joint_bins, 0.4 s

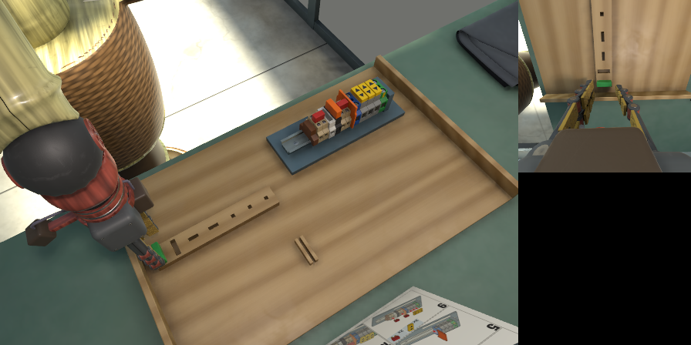R joints -12 11 42 101 1 26 -90, 488 105 83, 0 1 -100, 98 19 0, 45. Torso joints 261. Camera 738 235 644, -48 12 -87, 33 94 -5

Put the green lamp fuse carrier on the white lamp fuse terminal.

128 128 128 128 128 128 128 88 128
